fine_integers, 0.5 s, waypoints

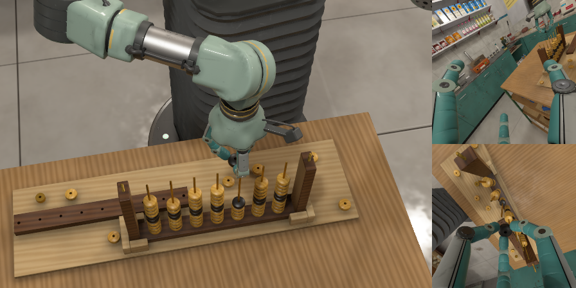R 525 -191 1081, 0 -1 -100, 38 -92 0, 21, tips 0 -17 146, 18 10 146, -15 8 145. L 463 328 1140, 67 -74 -7, -74 -67 -4, 142, tips 0 82 147, 71 -41 147, -71 -41 147. Camera 1042 -401 2013, -50 17 -85, 31 95 0
52492,-19121,108055,30765,6110,-47,2070,0,-1714,14578,1793,1001,14579,-1526,831,14513,46324,32845,113983,17959,-8289,17013,14210,0,8201,14657,7110,-4104,14652,-7111,-4102,14652

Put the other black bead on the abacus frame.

52593,-17648,107487,30818,6125,6,587,0,-1358,14437,1291,648,14332,-1169,693,14313,46311,32811,113998,17961,-8304,17016,14210,0,8202,14656,7111,-4104,14652,-7112,-4102,14652
